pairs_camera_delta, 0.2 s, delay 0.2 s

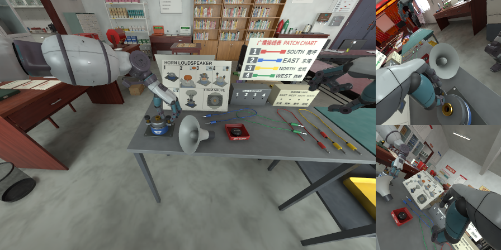R 423 -86 394, -13 38 92, -47 -84 28, 38, tips 22 18 144, 22 98 145, 9 54 93. L -99 -42 616, -2 76 65, -97 -17 17, 28, tips 21 -34 153, 30 -82 155, 6 -82 155. Base. Camera 1272, 0 -75 -66

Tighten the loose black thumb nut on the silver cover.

R: position x=+0 y=-1 z=+0 rotation rx=+0.0 ry=+0.1 rz=+0.0 grip=+1 thumb thumb_x=+0 thumb_y=+1 thumb_z=+0 index index_x=+0 index_y=+0 index_z=+0 middle middle_x=+0 middle_y=+0 middle_z=+0 | L: position x=+2 y=+0 z=-1 rotation rx=+0.8 ry=-25.9 rz=-23.7 thumb thumb_x=+1 thumb_y=+0 thumb_z=+0 index index_x=+0 index_y=+0 index_z=+0 middle middle_x=+0 middle_y=+0 middle_z=+0 | base forward=+0 left=+0 turn_left=+0.0
